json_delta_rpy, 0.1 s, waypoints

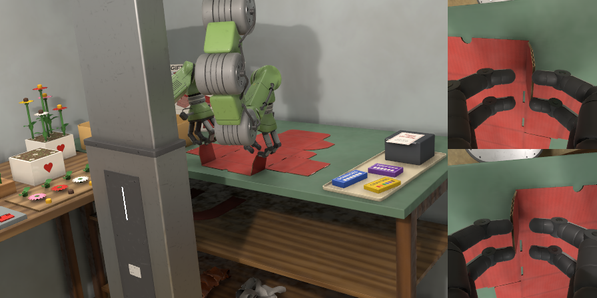R 346 -53 63, 2 20 -98, 5 98 20, 17, tips 18 -17 128, 18 15 129, -18 15 129, -18 -17 128. L 356 175 63, -1 -20 -98, 5 98 -20, 17, tips 18 17 128, 18 -16 129, -18 -16 129, -18 16 128. Base. Camera -1070 -1141 629, 72 63 -29, 63 -77 -9

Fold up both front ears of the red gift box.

{"right": {"position": {"x": 0.2, "y": 21.4, "z": 1.8}, "rotation": {"roll": -0.2, "pitch": 0.2, "yaw": 0.0}, "grip": 0.11, "thumb": {"thumb_x": 0.0, "thumb_y": 0.7, "thumb_z": 1.5}, "index": {"index_x": 0.0, "index_y": -1.4, "index_z": -0.4}, "middle": {"middle_x": 0.0, "middle_y": -1.4, "middle_z": -0.4}, "ring": {"ring_x": 0.0, "ring_y": 2.6, "ring_z": 0.5}}, "left": {"position": {"x": -1.3, "y": -20.5, "z": 1.7}, "rotation": {"roll": -1.6, "pitch": 0.0, "yaw": 0.0}, "grip": 0.12, "thumb": {"thumb_x": 0.0, "thumb_y": -0.4, "thumb_z": 1.0}, "index": {"index_x": 0.0, "index_y": 1.7, "index_z": -0.4}, "middle": {"middle_x": 0.0, "middle_y": 1.6, "middle_z": -0.4}, "ring": {"ring_x": 0.0, "ring_y": -1.6, "ring_z": 0.1}}, "base": {"forward": 0.3, "left": 0.3, "turn_left": 0.0}}
